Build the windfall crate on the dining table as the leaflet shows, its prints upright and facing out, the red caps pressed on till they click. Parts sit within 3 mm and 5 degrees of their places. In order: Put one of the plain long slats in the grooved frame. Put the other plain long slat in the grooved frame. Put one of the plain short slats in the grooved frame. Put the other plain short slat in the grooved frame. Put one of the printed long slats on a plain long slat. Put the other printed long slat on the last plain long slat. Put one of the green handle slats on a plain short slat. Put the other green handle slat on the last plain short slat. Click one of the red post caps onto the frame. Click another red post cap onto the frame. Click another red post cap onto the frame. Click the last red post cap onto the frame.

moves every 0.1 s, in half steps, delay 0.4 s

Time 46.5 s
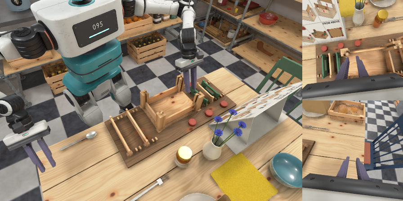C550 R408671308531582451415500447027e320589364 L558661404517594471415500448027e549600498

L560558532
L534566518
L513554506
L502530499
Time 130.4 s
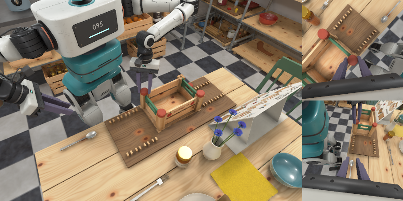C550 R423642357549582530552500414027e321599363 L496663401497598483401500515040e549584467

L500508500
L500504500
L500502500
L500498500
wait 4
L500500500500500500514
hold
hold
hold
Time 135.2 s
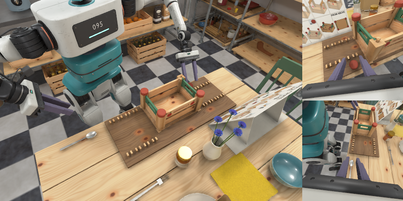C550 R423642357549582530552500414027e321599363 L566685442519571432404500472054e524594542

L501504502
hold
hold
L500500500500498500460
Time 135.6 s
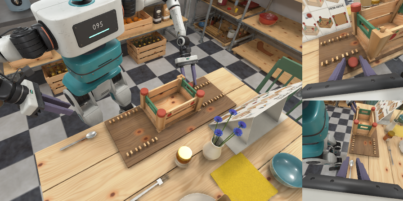C550 R423642357549582530552500414027e321599363 L566693442520571432404500472054e529595538

L500500500500498500460
L500500500500500500460
L500500500500500500460
L499496498500500500490
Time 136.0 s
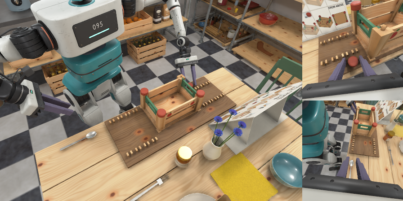C550 R423642357549582530552500414027e321599363 L566693442520571432404500472054e529595538

L499480498500500500490
L500462500500500500490
L500446500
L499436498
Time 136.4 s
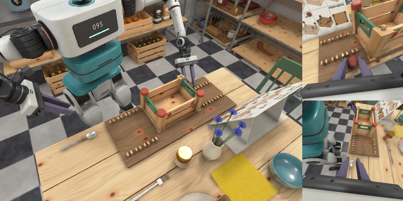C550 R423642357549582530552500414027e321599363 L566693442520571432404500472040e529595538

L500440500
L499452498
L499474498
hold
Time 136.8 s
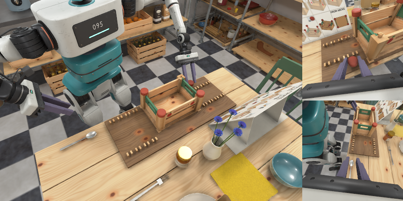C550 R423642357549582530552500414027e321599363 L566686442520571432404500472040e525594542

hold
hold
L497470499
L492440496
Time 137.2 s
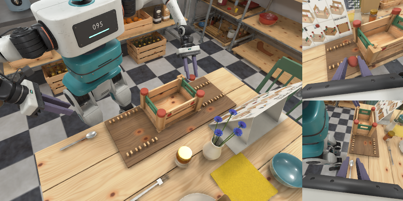C550 R423642357549582530552500414027e321599363 L566675442520571433404500472040e520593546

L476426485
L456428471
L435444459
L425466455
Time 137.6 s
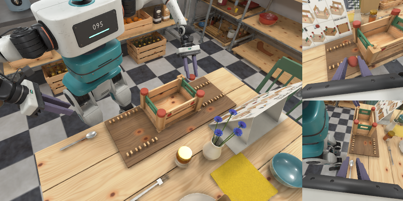C550 R424642357549582530552500414027e321599363 L566673441520571432404500472040e519593546

L441492464
L462510477
L481510488498502501500
L494504496
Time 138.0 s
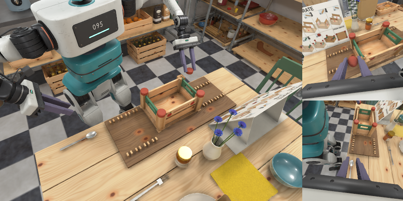C550 R423642357549582530552500414027e321599363 L557658436520571433404500471040e515592549

hold
hold
hold
L501504502
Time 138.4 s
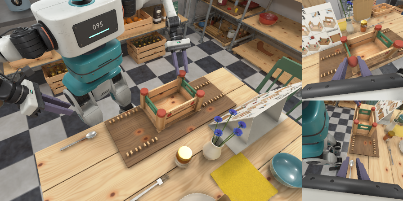C550 R423642357549582530552500414027e321599363 L548658430520571432404500472040e518592547

L501510502
L503514501
L500514500
L498514501
L501516502
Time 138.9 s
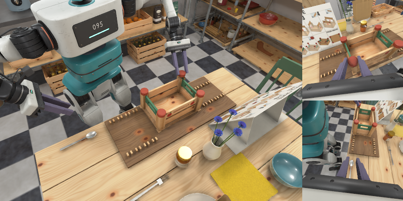C550 R423642357549582530552500414027e321599363 L548659431520571432404500472040e518592547

L502512499
L501512502503498501500
L501514502
L501516502
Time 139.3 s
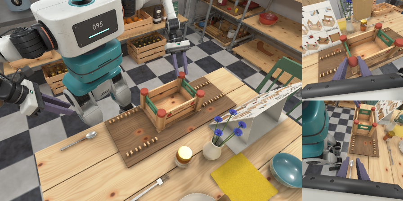C550 R423642357549582530552500414027e321599363 L548661431520570432404500472040e518592547

hold
hold
L503510501
L501504502
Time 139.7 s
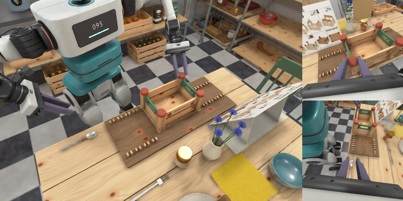C550 R423642357549582530552500414027e321599363 L548662431520570432404500472040e519592547

L501500502
L500498500
L502496499
hold
hold
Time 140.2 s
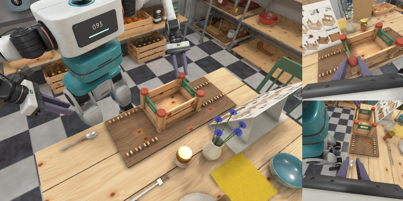C550 R423642357549582530552500414027e321599363 L548662431520570432404500472040e519592547

L501498502
L501500502497500499514
hold
L501500502500500500500
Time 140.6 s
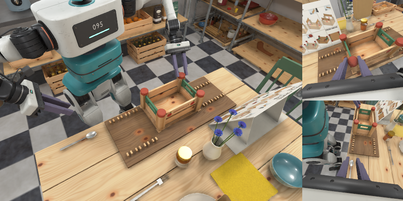C550 R423642357549582530552500414027e321599363 L548662431520571433404500472040e519592546

L500500500
hold
hold
hold
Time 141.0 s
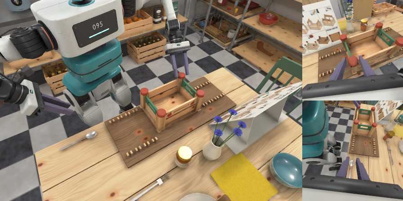C550 R423642357549582530552500414027e321599363 L548662431520570432404500472054e519592547

L501478502
L505456509
L514446529
L524444544e449500531
L529444551e447508529
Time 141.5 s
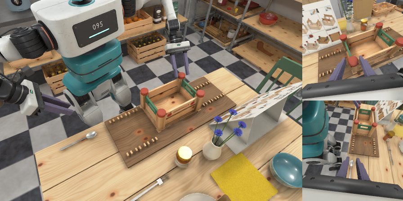C550 R423642357549582530552500414027e321599363 L548662431520571432404500472054e519592547

L526446548
L520456539
L514470527
L509484514
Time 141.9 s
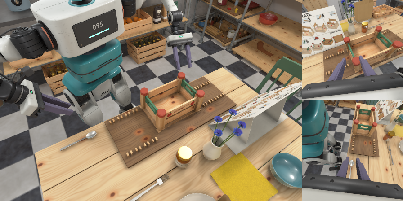C550 R423642357549582530552500414027e321599363 L551651436520571432404500472054e511591552

hold
hold
hold
hold
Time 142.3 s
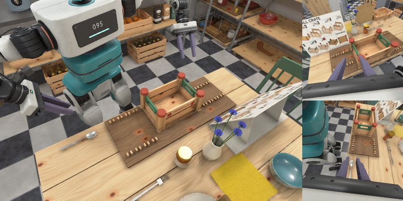C550 R423642357549582530552500414027e321599363 L556641445520570432404500472054e503593555

hold
hold
hold
hold
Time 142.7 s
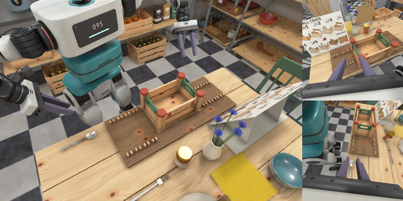C550 R423642357549582530552500414027e321599363 L556641446520571432404500472054e503593555

hold
hold
hold
hold
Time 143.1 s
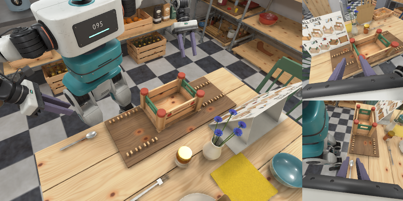C550 R423642357549582530552500414027e321599363 L556641446520571432404500472054e503593555

done
